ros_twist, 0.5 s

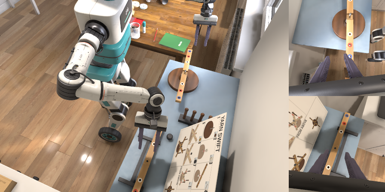R 382 -561 945, 0 -42 -91, -100 -5 2, 55. L 558 150 974, 5 -36 -93, -99 -12 -1, 48. Base. Camera 438 -902 1810, -12 57 -81, 98 22 1

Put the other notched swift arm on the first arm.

right_twist: {linear: {x: 0.021, y: 0.008, z: -0.058}, angular: {x: 0.08, y: -0.02, z: -0.37}}
right_gripper: {position: 0.050}
left_twist: {linear: {x: 0.000, y: 0.000, z: 0.000}, angular: {x: 0.00, y: 0.00, z: 0.00}}
left_gripper: {position: 0.048}
cmd_vel: {linear: {x: 0.000, y: 0.000}, angular: {z: 0.000}}
